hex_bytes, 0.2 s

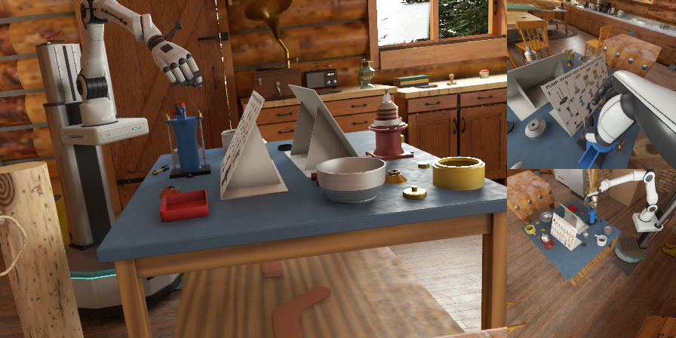R -203 70 1574, 38 91 18, 43 0 -90, 17, tips 24 40 155, 24 94 156, 9 62 105, -14 57 94, -30 55 84. Base. Camera 1097, -3 23 97, 99 11 0

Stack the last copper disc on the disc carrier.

64C9767367B37F68A6E12800800800800800800800800800800800800800800800800800800
